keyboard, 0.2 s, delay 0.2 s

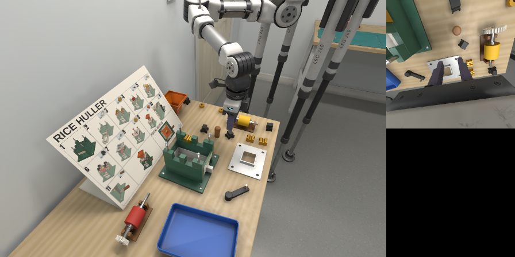R 127 492 534, 0 100 0, 41 1 91, 34. Base. Camera 614, -2 69 72, 100 2 0

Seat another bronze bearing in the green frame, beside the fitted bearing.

> d27 f24 w8
